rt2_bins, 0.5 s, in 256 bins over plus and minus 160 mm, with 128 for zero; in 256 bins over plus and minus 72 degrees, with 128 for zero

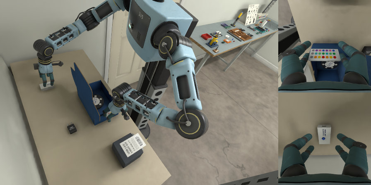R 563 -143 67, 17 3 -99, -18 98 0, 61, tips 19 -39 131, 19 39 131, -19 38 131, -19 -38 131. L 253 214 99, 2 -11 -99, 98 21 0, 68, tips 19 42 131, 19 -42 131, -19 -48 130, -19 48 130. Base. Camera 441 594 811, -40 -52 -75, -90 39 21

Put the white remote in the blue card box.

0 128 128 128 128 128 128 113 128 128 128 128 128 128 128 128 128 128 128 128 145 91 151 161 135 129 99 128 128 128 128 128 128 128 134 127 128 124 127 128 128 128
